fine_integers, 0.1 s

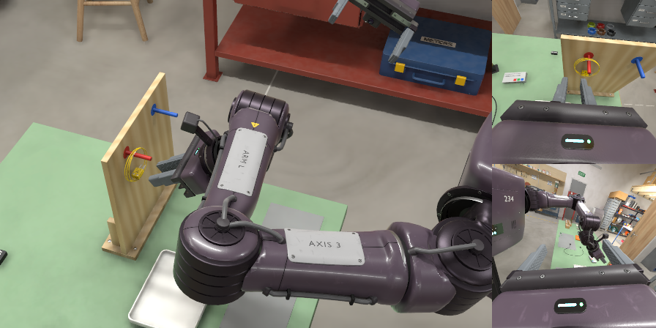R 402 -95 456, -20 98 -7, 90 21 38, 110. L 593 227 257, 77 27 -58, 33 -95 -1, 24. Camera -18 766 1165, 41 -53 -74, -79 -62 0
40173,-9506,45563,-8516,-16089,-13085,11000,59316,22693,25722,-26235,-4351,-13550,2400

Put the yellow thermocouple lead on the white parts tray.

40175,-9521,45566,-8514,-16097,-13090,11000,59695,22833,25669,-26237,-4360,-13532,2400
